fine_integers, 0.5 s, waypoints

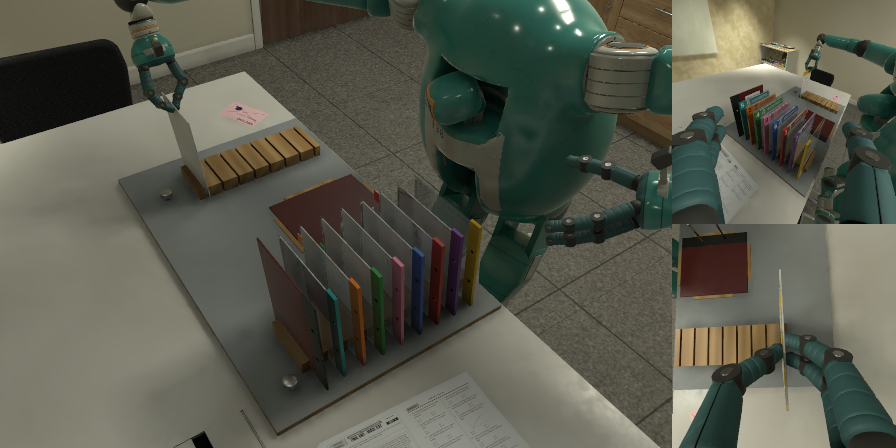R 502 -498 233, 3 46 -89, 99 -13 -3, 0, tips 0 -7 144, 12 6 146, -12 6 146. L 328 334 403, 40 -87 -27, -89 -44 9, 126, tips 0 75 145, 12 -74 147, -12 -74 147. Base. Camera 992 632 947, -48 -57 -67, -76 65 0
50241,-49780,23253,-20835,-18163,-4760,0,0,-682,14440,1151,647,14648,-1151,611,14593,32830,33405,40272,17911,-10322,12781,12610,0,7514,14545,1152,-7406,14655,-1151,-7406,14654,0,0,0

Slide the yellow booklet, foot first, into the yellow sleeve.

51387,-43864,28074,-20788,-18177,-4652,0,0,1838,12798,1151,-1497,13453,-1151,-1436,13506,32837,33453,40254,17911,-10319,12783,12610,0,7515,14544,1152,-7408,14653,-1151,-7408,14653,0,-1,0
